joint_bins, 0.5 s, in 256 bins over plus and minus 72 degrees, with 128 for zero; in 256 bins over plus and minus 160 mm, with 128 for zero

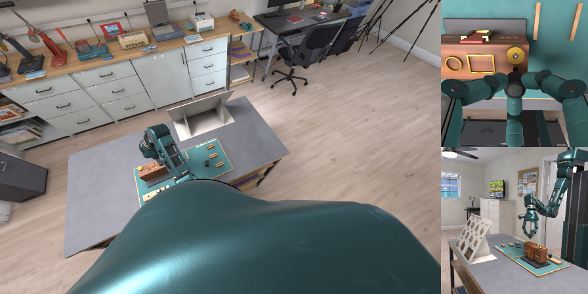R joints -12 20 100 32 -93 136, 497 146 176, 0 1 -100, -42 -91 -1, 17, tips 0 -17 152, 15 9 152, -15 8 152. Torso joints 841. Base. Camera 94 -24 858, 46 -18 -87, -35 -94 0

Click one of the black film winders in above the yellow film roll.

128 128 128 128 128 128 5 128 128 128 128 128 128 128 128 128 128 128 128 128
